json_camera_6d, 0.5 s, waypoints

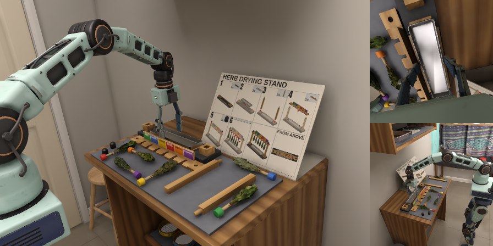R -57 29 1218, 11 92 37, 75 -32 58, 78. Base. Camera 529, -10 -93 -36
{"arm": {"position": [-0.057, 0.029, 1.218], "rotation": [-0.656, -0.211, 0.724, 0.747, -0.316, 0.585], "gripper": 0.078}, "base": [0.000, 0.000, 0.000]}

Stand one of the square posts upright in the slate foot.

{"arm": {"position": [-0.042, -0.007, 1.152], "rotation": [-0.381, -0.273, 0.883, 0.923, -0.172, 0.345], "gripper": 0.032}, "base": [0.000, 0.000, 0.000]}
